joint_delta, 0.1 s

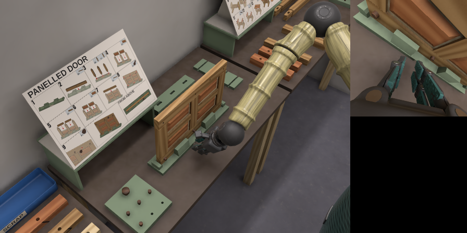R joints 118 31 51 125 -119 -66 87, 694 -83 57, 54 -10 -84, 18 -96 23, 26. Torso joints 562. Camera 285 661 1187, 38 -54 -75, -81 -58 0

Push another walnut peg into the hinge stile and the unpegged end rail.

R465435575459564404283500
